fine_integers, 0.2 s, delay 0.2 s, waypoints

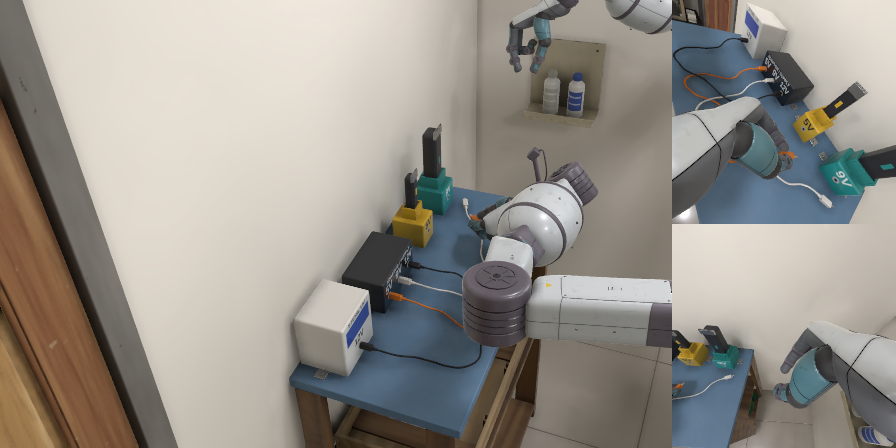R 621 -558 296, 1 42 -91, 92 -37 -16, 10, tips 22 37 153, 23 79 155, 9 55 92. L 678 -209 74, 56 -60 -57, -52 -79 32, 0, tips 22 -45 153, 24 -72 155, 9 -56 79. Base. Camera 461 1275 1233, 29 -74 -61, -95 -29 -10
62054,-55776,29550,-23161,-15102,-3456,975,2163,3682,15296,2334,7940,15480,901,5454,9233,67840,-20941,7353,23415,-4971,10325,0,2168,-4516,15280,2404,-7234,15490,893,-5555,7868,0,0,0

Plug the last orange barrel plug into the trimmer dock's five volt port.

62028,-55854,29563,-23251,-14923,-3570,1059,2145,3665,15297,2332,7931,15481,900,5434,9171,69943,-19259,6353,25030,891,10959,0,2467,-6497,14575,2761,-5153,14702,889,-5474,7928,-96,-71,-1
